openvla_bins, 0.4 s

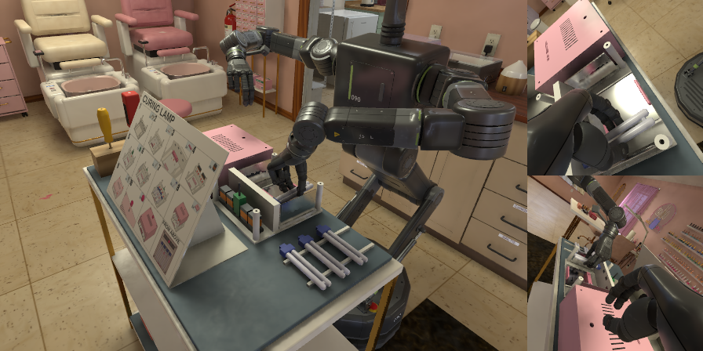R -52 -230 1079, 7 99 13, 19 11 -98, 14, tips 15 32 125, 24 61 126, 6 61 125, -10 40 66, -21 40 59. L 76 39 881, 15 90 40, 61 24 -75, 22, tips 15 -27 124, 24 -64 125, 6 -64 125, -10 -43 56, -22 -42 51. Base. Camera 577, 2 -85 -53

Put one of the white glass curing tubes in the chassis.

128 128 128 128 128 128 38 128 128 128 128 128 128 128 128 128 128 128 128 128 128 128 128 128 128 128 128 128 74 128 135 129 128 124 129 128 124 129 128 129 128 128 128 128 128 128 128
